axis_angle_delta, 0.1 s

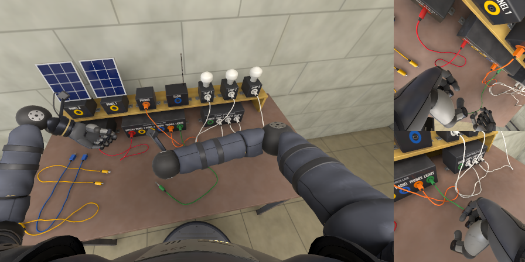R 405 89 100, 17 40 -90, 64 -74 -21, 11, tips 17 28 106, 17 65 108, 6 43 74, -10 40 65, -22 39 59. L 458 304 186, -1 -97 -25, -24 -24 94, 7, tips 17 -31 106, 18 -63 108, 6 -44 74, -10 -41 66, -21 -39 59. Base. Head 0 53. Camera 125 0 656, 61 0 -80, 0 -100 0

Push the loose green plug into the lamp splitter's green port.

right position: -4.5 2.0 -0.4; rotation: -0.28 -0.34 0.90 9.7; gripper: 1.1; thumb: 0.0 0.0 0.0; index: 0.0 0.0 0.0; middle: 0.0 0.0 0.0; ring: 0.0 0.0 0.0; little: 0.0 0.0 0.0
left position: 0.0 0.0 0.0; gripper: 0.7; thumb: 0.0 0.0 0.0; index: 0.0 0.0 0.0; middle: 0.0 0.0 0.0; ring: 0.0 0.0 0.0; little: 0.0 0.0 -0.1
base: 0.0 0.0 0.0
